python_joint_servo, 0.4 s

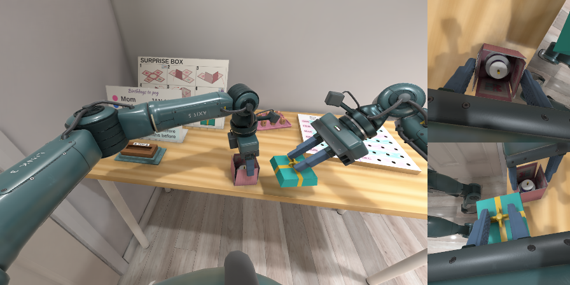R joints 54 49 -39 102 -71 89 -53, 432 -153 150, -12 69 -71, 98 18 1, 29. L joints 83 9 -84 77 -96 84 -12, 497 -46 65, 2 -17 -98, -98 -19 1, 72. Torso joints 275. Base. Camera 114 10 453, 76 9 -64, 12 -99 0
right.servo_j([0.942, 0.857, -0.685, 1.789, -1.244, 1.560, -0.926])
right.gripper.move(0.029)
left.servo_j([1.447, 0.157, -1.458, 1.341, -1.667, 1.463, -0.204])
left.gripper.move(0.072)
torso.move(0.275)
base.move(0.000, 0.000, 0.000)

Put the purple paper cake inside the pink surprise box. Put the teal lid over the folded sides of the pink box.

right.gripper.move(0.028)
left.servo_j([1.450, 0.158, -1.456, 1.342, -1.664, 1.466, -0.203])
left.gripper.move(0.080)
